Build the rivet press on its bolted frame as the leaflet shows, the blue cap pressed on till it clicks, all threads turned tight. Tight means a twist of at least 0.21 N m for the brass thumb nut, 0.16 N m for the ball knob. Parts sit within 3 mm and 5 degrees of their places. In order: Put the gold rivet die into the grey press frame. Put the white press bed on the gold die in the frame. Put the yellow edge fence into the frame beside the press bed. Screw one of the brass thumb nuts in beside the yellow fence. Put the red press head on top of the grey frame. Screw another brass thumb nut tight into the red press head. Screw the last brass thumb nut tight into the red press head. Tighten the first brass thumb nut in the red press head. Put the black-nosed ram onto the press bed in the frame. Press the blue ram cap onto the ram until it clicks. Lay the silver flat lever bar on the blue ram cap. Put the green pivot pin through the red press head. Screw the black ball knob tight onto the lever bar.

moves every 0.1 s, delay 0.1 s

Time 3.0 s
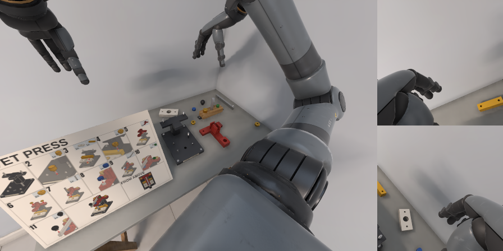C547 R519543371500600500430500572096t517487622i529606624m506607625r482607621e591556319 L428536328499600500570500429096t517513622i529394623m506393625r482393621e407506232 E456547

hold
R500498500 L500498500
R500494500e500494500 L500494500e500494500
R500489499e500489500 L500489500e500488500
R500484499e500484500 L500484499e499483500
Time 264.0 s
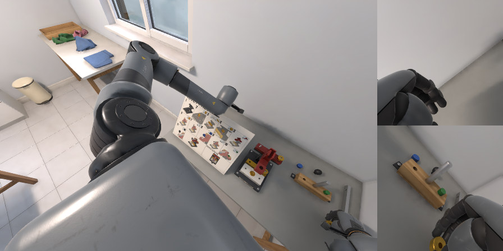C556 R649671242513598487570500572020t517527624i525563625m506564625r486543556e590591155 L549642376482598509450499414034t516479624i526428625m506427625r487460567e462555350 E550555

R487479546500488500500t501513496m500493497
R485479546500487500500i500495498
R482479545500487500500t501512497
R479479543500487500500t501514497i500494498e513496522
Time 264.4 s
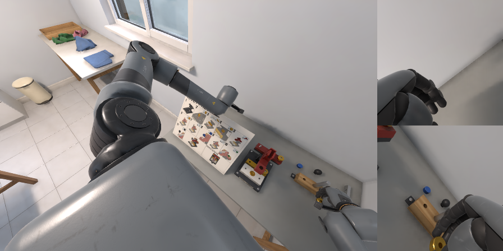C556 R643661265516598490554500584020t517527623i525563625m506564625r486543556e597592167 L549642376482598509450499414034t516479624i526428625m506427625r487460567e462555350 E550555

R477479541500487500500t501517496i499493498m500491497e512495522
R474479540501487501500t502520494i499491497m500490496e510497522
R471479538501488501500t502518495i499492498e508498522
R468479536500488500500t501517495m500490496
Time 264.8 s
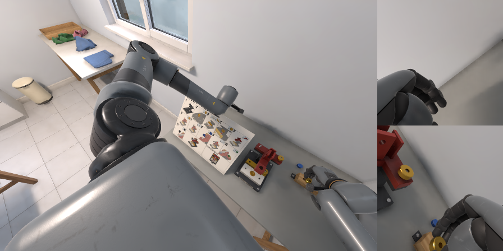C556 R634653281517598493538500592020t517528624i525563624m506564625r486543556e600590175 L549641376482598509450499414034t516479624i526428625m506427625r487460567e462555350 E550555

R467479535500487500500t501516495i499493498m500491496
R466481534500487500500t501515496
R466479535500488500500t501514496m500491497
R466480535500489500500i500494498
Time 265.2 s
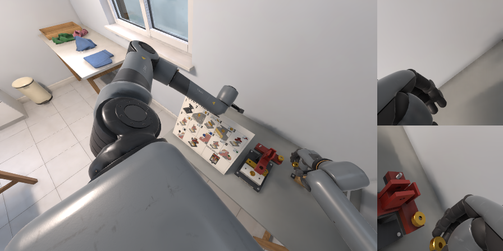C556 R620644296519598497520499598020t517527623i525563625m506564625r486543556e603589185 L549641376482598509450499414034t516479624i526428625m506427625r487460567e462555350 E550555

R466481535500490500500m500492497
R466485534500490500500e501497532
R467495533501491501500e498499532
R470507530501493501500
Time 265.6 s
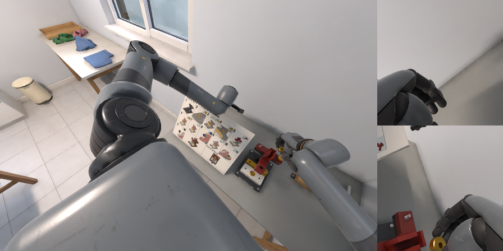C556 R605637312519598499504500600020t517527623i525563624m506564625r486543556e604589198 L549641375482598509450499414034t516479624i526428625m506427625r487460567e462555350 E550555

R479519521500494500500t501516496i500493498m500491496
R488525512500495500500t501518495i499492498m500490496
R495523505501497500500t502520494i499491497m500489495
R498518501501498500500t502521493
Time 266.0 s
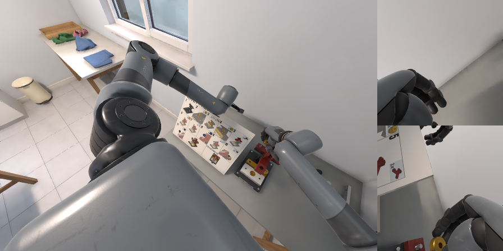C556 R595643321519598501495500600020t517527623i525563624m506564625r486543556e601591208 L549641375482598509450499414034t516479624i526428625m506427625r487460567e463555349 E550555

R500510500t501518495i499493498m500490496
Rt501515496i500495499m500492497
Ri500494499
hold
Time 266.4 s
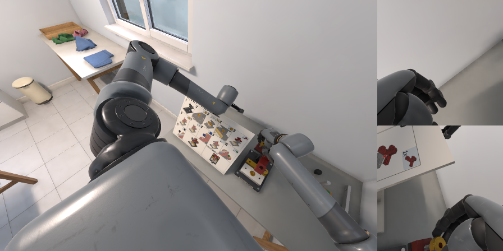C556 R594648322519598502493499600020t517527623i525563625m506564625r486543556e599593208 L549641376482598509450499414034t516479624i526428625m506427625r487460567e462555350 E550555

hold
Rt501513497i500494498
R500499499m500492497
R500499498t501512497i500495498
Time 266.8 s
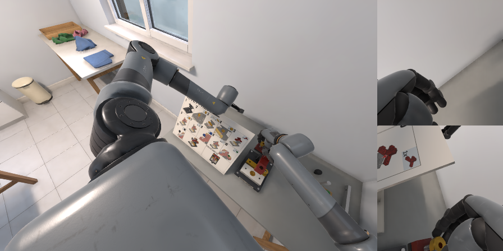C556 R594648322519598502493499600020t517527623i525563625m506564625r486543556e599593208 L549641376482598509450499414034t516479624i526428625m506427625r487460567e462555350 E550555

Rm500493497
hold
hold
R500502501t501515496i500494498m500492497
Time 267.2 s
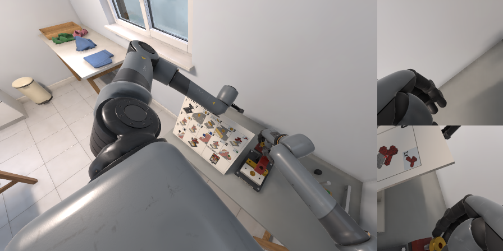C556 R594648322519598502493499600020t517527624i525563624m506564625r486543556e599593208 L549641376482598509450499414034t516479624i526428625m506427625r487460567e462555350 E550555

R501503502501500501500
R501504502501500502500t501516496
R500504502501500502500m500491497
R499503502
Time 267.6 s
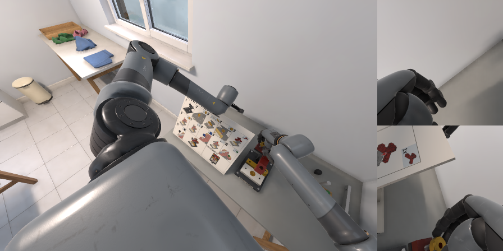C556 R595649322517598503493498600020t517527624i525563624m506564625r486543556e599593208 L549641375482598509450499414034t516479624i526428625m506427625r487460567e462555350 E550555

R500502500
R501502499
hold
R501502500m500491496
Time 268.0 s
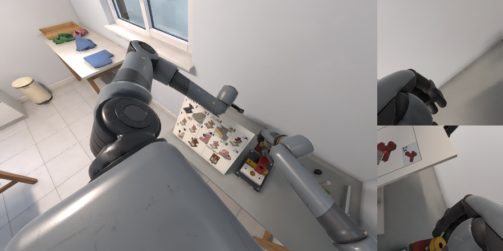C556 R595650323516599504493497600020t517527624i525563624m506564625r486543556e598594208 L549641376482598509450499414034t516479624i526428625m506427625r487460567e462555350 E550555

R501503501t502518495i500493498m500490496
R499503501t502520494i499492498m500489495
R498503501t502521494m500488495
R498503500i499492498
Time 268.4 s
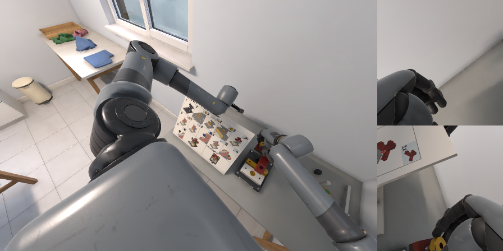C556 R595650323516599504493497600019t517527624i525562624m506564625r486543556e598594209 L549641376482598510450499414034t516479624i526428625m506427625r487460567e463555350 E550555

R499503498
R500503498
R502504498t502519494m500489495
R502502500t502513497i500495499m500492497
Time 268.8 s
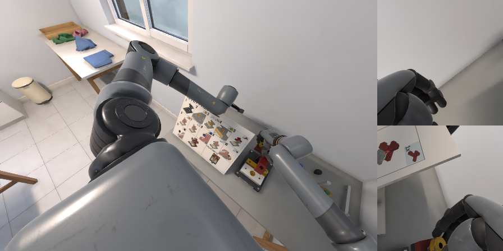C556 R594651322516599504493498600019t517528624i525562624m506564625r486543556e598594208 L549641375482598509450499414034t516479624i526428625m506427625r487460567e462555350 E550555

R500503501i500496499
R500504501t501514496i500495498
R500503501t500512497i500495499m500493497
Rt500513497
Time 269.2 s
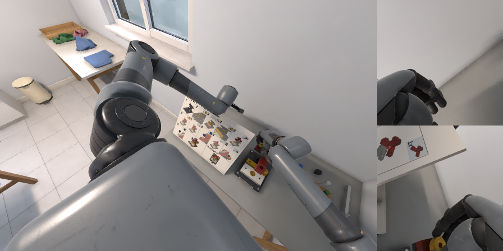C556 R595652323516599504493497600020t518527624i525563625m506564625r486543556e598595209 L549641376482598509449499414034t516479624i526428625m506427625r487460567e463555350 E550555

R501502500t500516495i500494498m500491496
Rt501519494i500493497m500490496
hold
Rt501522493i499492497m500489495
R501499500t502525491i499490497m500487494
R501496501501500500500t502527491i499489497m500486494
R501492501t501524492i499490497m500487494
R501488501t501525491i499489497m500486494
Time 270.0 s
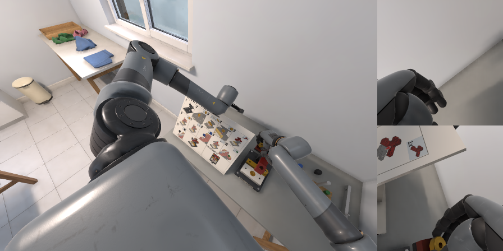C556 R594652322516599504493497600019t518528623i525563624m506564625r486543556e598595208 L549641375482598509450499414034t516479624i526428625m506427625r487460567e462555350 E550555

R501488501
Rt501521493i499490497m500487494
Rt501520494i500492497m500489495
Rt501515496i500494498m500491496
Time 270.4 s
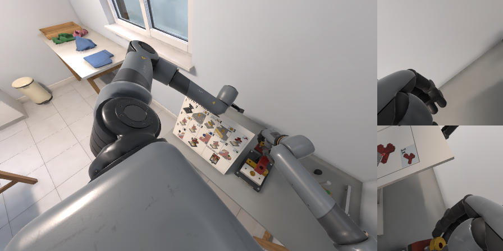C556 R595649323516599505493496600019t517528623i525562625m506564625r486543556e599594208 L549641376482598510450499414034t516479624i526428625m506427625r487460567e463555350 E550555

Rt500511497i500496499m500493497
Rm500492497
R499500501i500496499
Rt500513497
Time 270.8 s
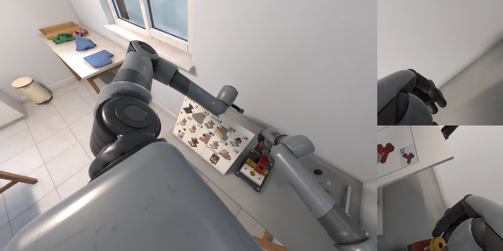C556 R595649323516599505493497600020t517527623i525563625m506564625r486543556e598594208 L549641375482598509450499414034t516479624i526428625m506427625r487460567e462555349 E550555

Rt501514496i500495498m500491496
Rt501515496i500494498
hold
Rt501517496m500490496
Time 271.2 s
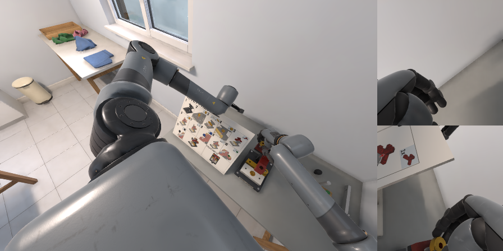C556 R595649323516599505493496600020t517527623i525563624m506564625r486543556e598594208 L549641375482598509449499414034t516479624i526428625m506427625r487460567e462555350 E550555

R500501499t501518495i500493498
R500502499501500501500m500489495
R500503499502500501500t501517495
R500503499
R501503499
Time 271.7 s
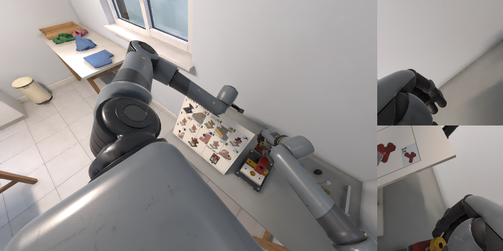C556 R595650323515599506493495600019t517528623i525562624m506564625r486543556e598594207 L549641376482598509450499414034t516479624i526428625m506427625r487460567e462555350 E550555

Rt502518495
R502504499t502521494i500492498m500488495
R502504501t502523493i499491498m500487495
R500504501
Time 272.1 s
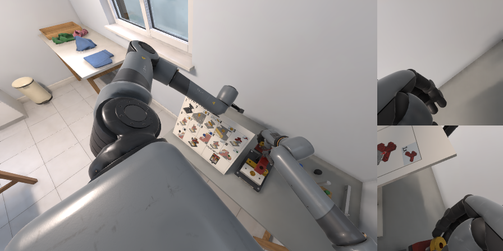C556 R595650323515599507493494600019t517528623i525562624m506564624r486543556e598595207 L549641376482598510450499414034t516479624i526428625m506427625r487460567e463555350 E550555

R499504501t502522493
R498504500t502521494i500492498
R498505498t503519494i500493497m500488495
R500505497t503518495i500494498m500489496
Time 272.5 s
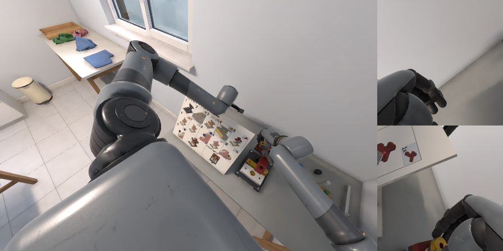C556 R595650324515599507493494600019t516528623i525562625m506564625r486543556e598595208 L549641376482598510450499414034t516479624i526428625m506427625r487460567e463555350 E550555

R501505497t503517495i500495498m500490496
R501506498i500494498m500489495
R501508499t502518495i500493498m500488495
R500509500t502519495i500492498m500487495
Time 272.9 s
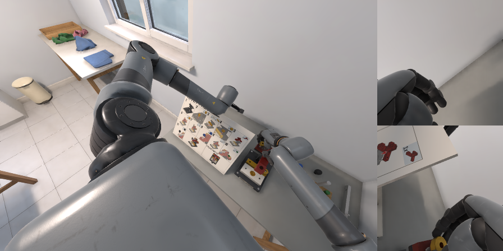C556 R595650323516599507493494600019t517528623i525563624m506565625r486543556e598595207 L549641376482598509450499414034t516479624i526428625m506427625r487460567e463555350 E550555

R500510499t503522493i499491497m500486494
R500510499
hold
Rt502523493
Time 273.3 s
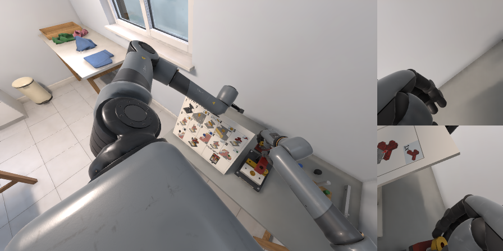C556 R595651324516598507493494600018t517528623i525561624m506564624r486543556e598595208 L549641376482598510450499414034t516479624i526428625m506427625r487460567e463555350 E550555

Rt502525492
hold
R501508498t503524492
R501505499
R500501499
R500497499
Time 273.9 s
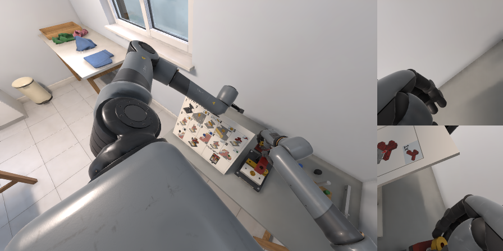C556 R595651324516599507493494600018t517528623i525561624m506564624r486543556e598595208 L549641376482598510449499414034t516479624i526428625m506427625r487460567e463555350 E550555

R500496499
R500496500t501520494i500494499m500488496
Rt500516495i500496499m500490496
Rt500515496m500490497
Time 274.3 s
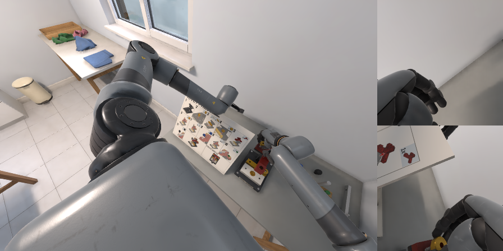C556 R595649323515599506493495600019t518528623i525562624m506564625r486543556e598595207 L549641375482598509450499414034t516479624i526428625m506427625r487460567e462555350 E550555

R500500500t500514496
R500501500501500500500i500496499m500491497
R501501499503500501500t500513496
R501502499504500502500t500513497
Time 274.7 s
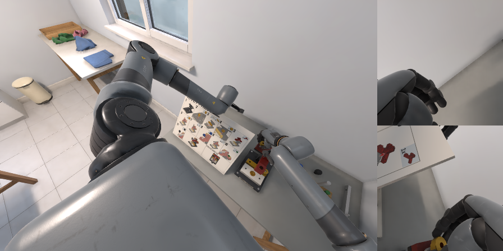C556 R594650323515599507493493600019t518528623i525562624m506564625r486543556e598595207 L549641375482598509450499414034t516479624i526428625m506427625r487460567e462555350 E550555

R500502499504500502500t500512497
R500502499503500502500t500513497
R500503500
R501503499
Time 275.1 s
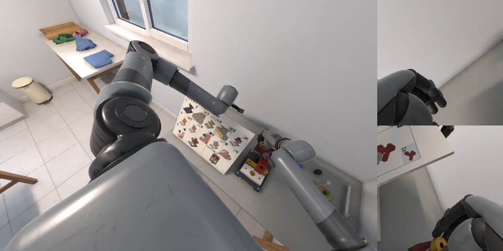C556 R595650323512598513494488599020t517528624i525562624m506564625r486543556e597596205 L549641376482598509450499414034t516479624i526428625m506427625r487460567e462555350 E550555

R502503498
R502504499t500516496i500495499m500490496
R502504501t500517495i500494498m500489495
R501504502t500518495m500488495
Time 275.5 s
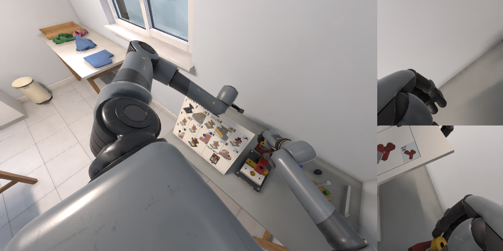C556 R595650323512598513493488599019t517528624i525562625m506564625r486543556e598596204 L549641376482598509450499414034t516479624i526428625m506427625r487460567e463555350 E550555

R499504501m500489495
R498504500
R498504498t501519494m500488495
R500504497t502520494
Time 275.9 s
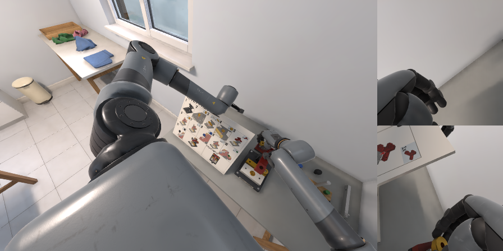C556 R595651324512598513494488599019t516528623i525562624m506565624r486543556e597596205 L549641376482598509450499414034t516479624i526428625m506427625r487460567e462555350 E550555

R502505497i500494499m500487495
R502506498t503521493i500493498m500486494
R501507499499500500500
R501509500t502520494
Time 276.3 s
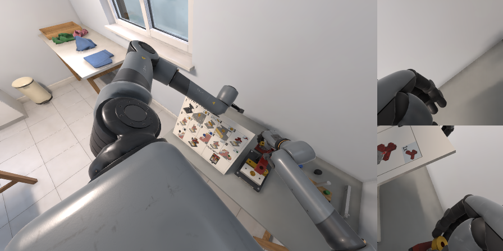C556 R595651323512598513493488599019t517529623i525562624m506565625r486543556e598597204 L549641376482598509450499414034t516479624i526428625m506427625r487460567e463555350 E550555

R501510500
R501510499t502521494i500493498
Rt503522493i500492498
R501510499m500486495
hold
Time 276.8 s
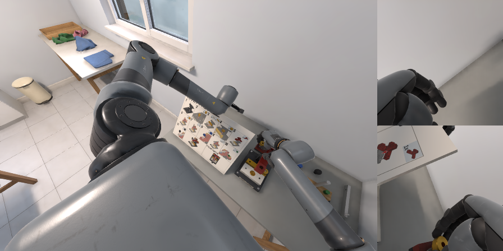C556 R595651324513598513493488599018t517528623i525561624m506565624r486543556e597597205 L549641376482598510450499414034t516479624i526428625m506427625r487460567e463555350 E550555

hold
R501507499e501498500
R501504499
R501500500t502520494i500493498
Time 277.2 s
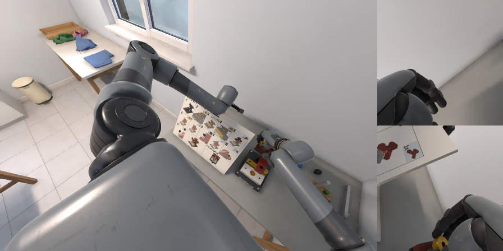C556 R595651324513598513493488599018t517529623i525562624m506565625r486543556e598596205 L549641376482598510449499414034t516479624i526428625m506427625r487460567e463555350 E550555

R501496500
R501496499t502519494i500494498m500487495
Rt501513496i500497499m500490496
Rt501512497
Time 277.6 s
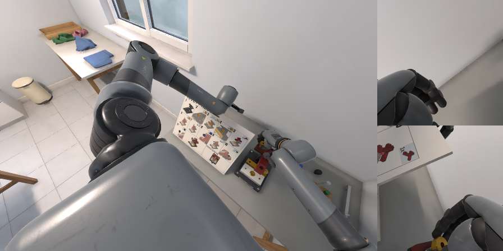C556 R595650323512599512493489599019t517528623i525562624m506564625r486543556e598595204 L549642375482598509450499414034t516479624i526428625m506427625r487460567e462555349 E550555

Rt500512497i500497499
Rt500513496
R498501499501500499500
R497503498502500499500
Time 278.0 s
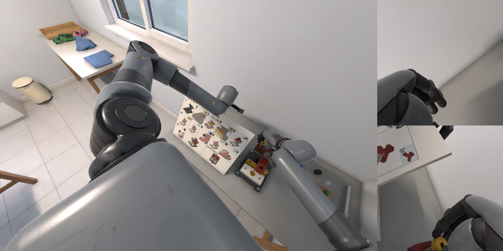C556 R595650323512599512493489599019t517527623i525562624m506564625r486543556e598595205 L549641376482598509450499414034t516479624i526428625m506427625r487460567e462555350 E550555

R498503498t500516496i500496499
R499503499t501518495i500495498m500489495
R501502499m500488495
R502502499
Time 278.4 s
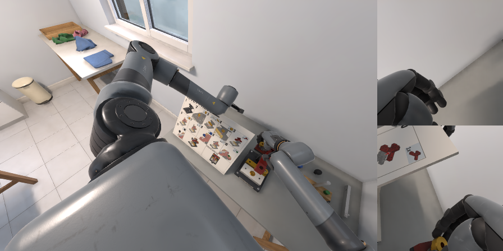C556 R594651323513598514493487599019t517528623i525562624m506564624r486543556e597597204 L549641376482598510450499414034t516479624i526428625m506427625r487460567e462555350 E550555

Ri500495499
R500501502t501519494
R499501502t500520494i500494499
R498500502t500521494m500488495
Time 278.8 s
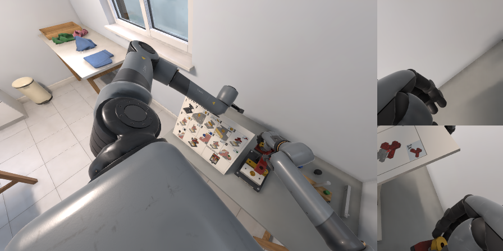C556 R594652323513598514493487599019t518528623i525562624m506564624r486543556e597597204 L549641376482598509450499414034t516479624i526428625m506427625r487460567e463555350 E550555

R498500500t501523493i500493498m500487495
R499500498t502524492m500486494
R501501498t502521493i500494498m500487495
R502501499t501515496i500497499m500490496
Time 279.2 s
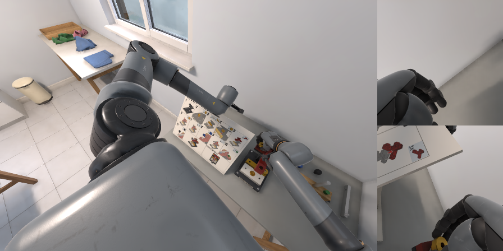C556 R594652322513598514493487599018t517528623i525561624m506564625r486543556e597597203 L549641375482598509450499414034t516479624i526428625m506427625r487460567e462555350 E550555

R501502500t500513496i500498499
R500503501t500513497
R500504501t500512497i500497499m500490496
R500503501t500513496
